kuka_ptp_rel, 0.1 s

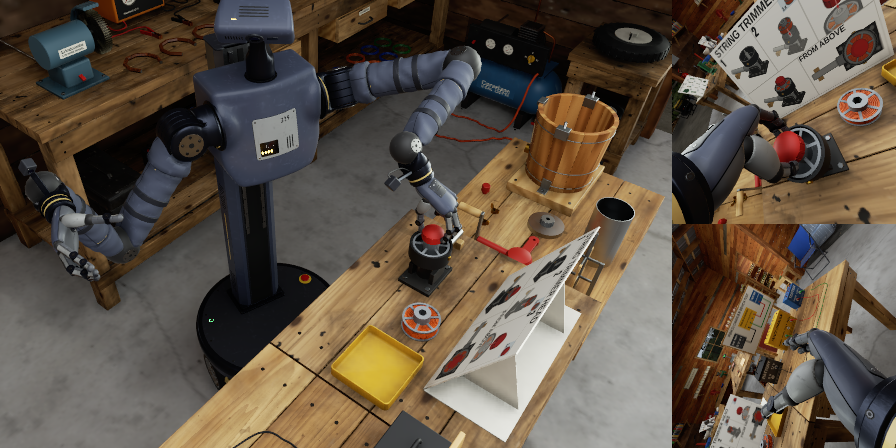R joints 1 36 75 124 85 -87 82, 358 -497 1169, 73 68 3, 67 -70 -25, 96, tips 15 -12 123, 21 106 124, 4 106 125, -13 107 122, -28 104 102. L joints 119 42 -116 116 -111 81 -78, 534 197 1004, 0 0 -100, -89 -46 0, 44, tips 14 -16 124, 24 -75 125, 6 -75 125, -9 -40 59, -21 -40 54. Torso joints 652. Base. Camera 1268 -580 1971, -61 41 -67, 54 84 3

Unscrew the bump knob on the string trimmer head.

R: PTP_REL {A1 0.05, A2 0.23, A3 0.03, A4 -0.07, A5 0.05, A6 -0.04, A7 0.18}
L: PTP_REL {A1 0.07, A2 -3.79, A3 -0.48, A4 -3.75, A5 4.88, A6 5.00, A7 9.12}
L: GRIP(29.9)
L: SET_thumb({thumb_x 0.1, thumb_y 2.2, thumb_z 1.0})
L: SET_index({index_x 0.1, index_y -0.9, index_z -0.1})
L: SET_middle({middle_x 0.0, middle_y -1.9, middle_z 0.2})
L: SET_little({little_x -0.3, little_y -1.1, little_z -0.7})
SET_torso({t1 -1.4})
